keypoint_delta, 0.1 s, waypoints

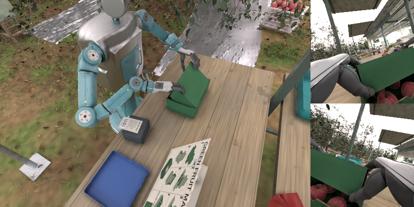R 71 651 607, 64 73 25, 75 -51 -42, 73, tips 15 4 125, 21 91 126, 4 94 125. L 168 648 787, 12 73 -68, -75 51 41, 67, tips 16 -8 125, 21 -89 126, 5 -92 125. Base. Camera 810, -5 78 63, 100 6 0

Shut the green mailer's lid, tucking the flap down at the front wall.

R501499499501498500496504503t500501500i500499500m500500500 L500500499512492495488509508t500497500i500503500m500502500 B500500500
